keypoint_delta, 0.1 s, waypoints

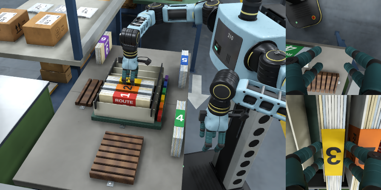R -40 705 986, -1 100 0, -17 0 -98, 39, tips 19 -27 131, 19 28 131, -19 28 131, -19 -27 131. L 226 629 562, 0 100 0, -3 0 -100, 43, tips 19 30 131, 19 -30 131, -19 -29 131, -19 30 132. Base. Camera 811, 2 62 78, 100 -2 0

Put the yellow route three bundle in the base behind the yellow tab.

R499484501503499505501499496t500500500i500502500m500502500r500500500 L499500500500500496502500505t500500500i500499500m500500500r500500500 B500500500
